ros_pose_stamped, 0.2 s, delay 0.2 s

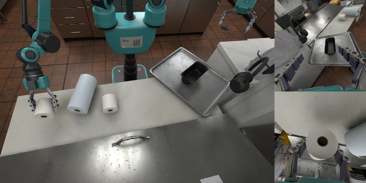R 667 -478 85, 68 4 -73, -5 100 0, 75. L 385 518 276, 69 -53 -50, -66 -73 -13, 116. Camera 962 -101 684, -50 10 -86, 14 99 4
right_pose: {position: {x: 0.6674, y: -0.4776, z: 0.0853}, orientation: {x: -0.024, y: 0.930, z: 0.012, w: 0.368}}
right_gripper: {position: 0.0746}
left_pose: {position: {x: 0.3847, y: 0.5179, z: 0.2764}, orientation: {x: 0.795, y: -0.342, z: 0.486, w: 0.125}}
left_gripper: {position: 0.1160}

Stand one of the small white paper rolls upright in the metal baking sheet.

right_pose: {position: {x: 0.6798, y: -0.4015, z: 0.1448}, orientation: {x: 0.042, y: 0.929, z: 0.061, w: 0.363}}
right_gripper: {position: 0.0699}
left_pose: {position: {x: 0.3842, y: 0.5188, z: 0.2762}, orientation: {x: 0.794, y: -0.342, z: 0.486, w: 0.125}}
